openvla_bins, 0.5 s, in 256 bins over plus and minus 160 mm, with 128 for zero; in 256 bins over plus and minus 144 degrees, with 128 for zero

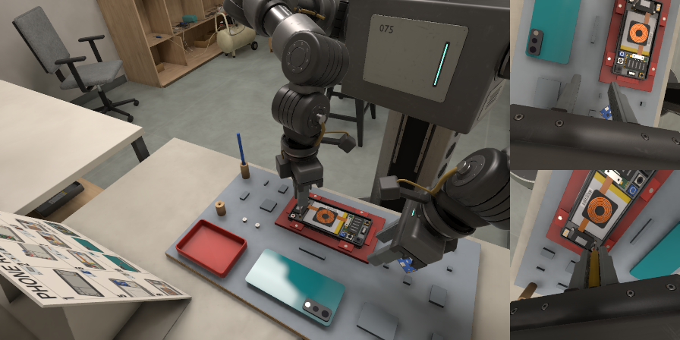R 97 57 626, 10 75 65, 22 62 -75, 14. L 214 132 507, -30 53 79, 54 -59 60, 42. Camera 552, -10 -75 -65

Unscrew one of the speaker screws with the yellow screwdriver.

127 129 127 134 170 165 0 128 128 128 128 128 128 97
